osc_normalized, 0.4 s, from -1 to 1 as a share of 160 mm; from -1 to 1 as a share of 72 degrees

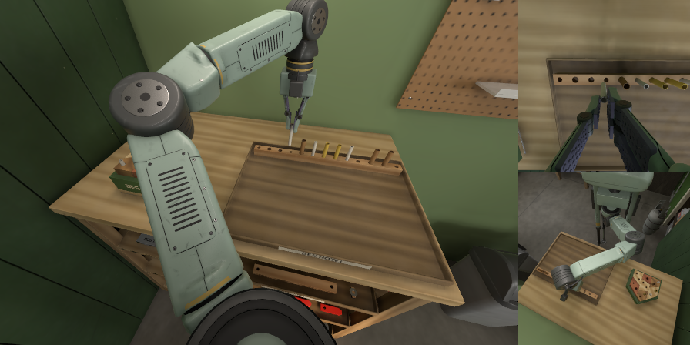R 755 -81 145, 0 -1 -100, -19 -98 1, 9. Base. Head 2 45. Camera 238 2 450, 71 2 -70, 3 -100 0

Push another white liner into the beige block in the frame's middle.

[-0.133, 0.535, 0.296, 0.000, 0.000, 0.000, 0.89, 0.000, 0.000, 0.000, 0.000, 0.000]
